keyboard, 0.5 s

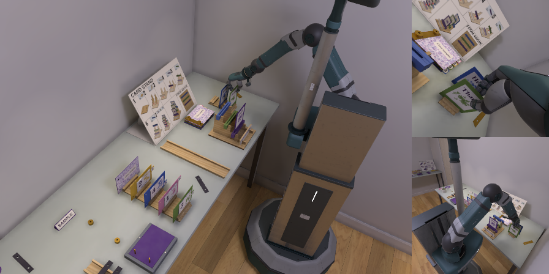R 238 1136 1583, 8 99 14, -87 0 49, 20, tips 15 29 124, 21 64 126, 5 65 125. Base. Camera 1279, 5 69 72, 100 -7 0

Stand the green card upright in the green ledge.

> f1 x9 thumb 0 3 0 index 0 -6 0 middle 0 -5 0
